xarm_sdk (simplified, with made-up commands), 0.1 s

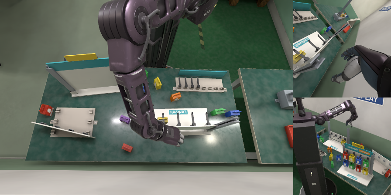R 342 -493 317, 12 -12 -99, 74 67 1, 64, tips 13 1 104, 18 78 106, 3 78 106, -11 78 103, -23 76 91. Base. Camera 301 -608 920, -21 28 -94, 73 68 4
arm.set_servo_cartesian([341.6, -492.7, 316.6, 179.6, 9.7, 132.4])
arm.set_gripper_position(680)
arm.move_thumb(12.8, 1.0, 104.4)
arm.move_index(18.2, 78.0, 105.7)
arm.move_middle(3.3, 78.1, 105.6)
arm.move_ring(-10.6, 78.2, 102.6)
arm.move_little(-22.7, 76.2, 91.2)
base.move(0.0, 0.0, 0.0)

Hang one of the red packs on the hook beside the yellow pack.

arm.set_servo_cartesian([339.8, -496.2, 315.4, 179.3, 9.7, 132.3])
arm.set_gripper_position(684)
arm.move_thumb(13.0, 1.1, 104.4)
arm.move_middle(3.3, 78.8, 105.6)
arm.move_ring(-10.6, 78.3, 102.6)
arm.move_little(-23.3, 79.0, 89.8)
base.move(-21.8, -31.6, -4.2)
